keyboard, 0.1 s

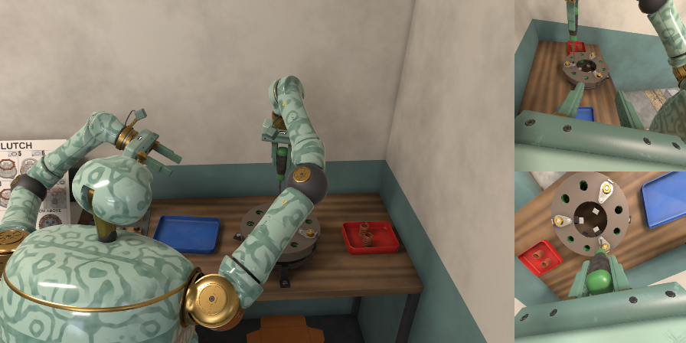R 80 722 1145, -1 100 -2, -98 -1 21, 29. L -216 706 1102, 88 42 -23, -26 0 -97, 52. Base. Camera 991, 1 55 84, 100 -2 0

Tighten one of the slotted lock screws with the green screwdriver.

R> d1 w1 q10 x29
